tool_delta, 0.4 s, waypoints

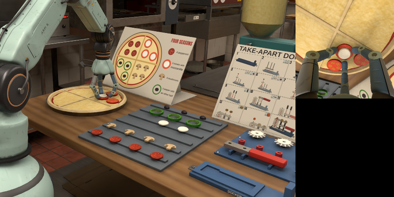R -170 463 1381, 0 100 1, 63 0 78, 44, tips 0 -31 146, 26 15 146, -26 15 146. Base. Camera 500, 1 33 94, 100 -3 0

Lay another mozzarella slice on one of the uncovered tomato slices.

R471496477500500500505t500498500i502502500m498502500 B500500500
